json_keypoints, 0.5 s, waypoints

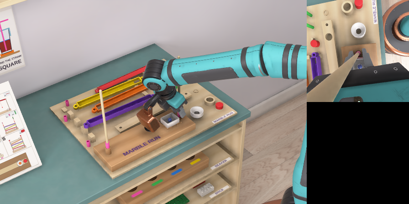R 526 134 66, 1 -42 -91, -100 -3 0, 26. Camera -530 1051 1209, 63 -48 -62, -63 -77 -4
{"arm": {"points": [524.1, 183.6, 174.7, 549.0, 134.5, 65.6, 502.8, 132.9, 65.6]}}

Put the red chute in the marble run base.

{"arm": {"points": [521.6, 196.7, 297.3, 546.5, 147.6, 188.1, 500.3, 146.0, 188.1]}}
